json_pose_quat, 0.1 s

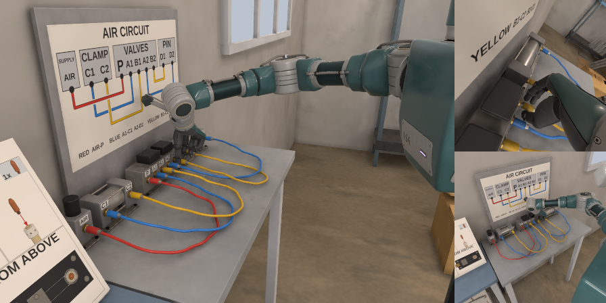R 610 -332 48, 18 4 -98, -25 -97 -9, 19, tips 14 29 125, 23 62 125, 6 63 125, -10 42 57, -22 41 52. Base. Camera 356 611 454, 11 -92 -37, -99 -12 0
{"arm": {"position": [0.610, -0.332, 0.048], "rotation": [0.032, -0.987, 0.128, -0.089], "gripper": 0.019, "thumb": [0.014, 0.029, 0.125], "index": [0.023, 0.062, 0.125], "middle": [0.006, 0.063, 0.125], "ring": [-0.010, 0.042, 0.057], "little": [-0.022, 0.041, 0.052]}, "base": [0.000, 0.000, 0.000]}

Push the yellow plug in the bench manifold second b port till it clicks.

{"arm": {"gripper": 0.022, "thumb": [0.015, 0.028, 0.125], "index": [0.024, 0.065, 0.125], "middle": [0.006, 0.065, 0.125], "ring": [-0.010, 0.040, 0.061], "little": [-0.021, 0.041, 0.055]}}
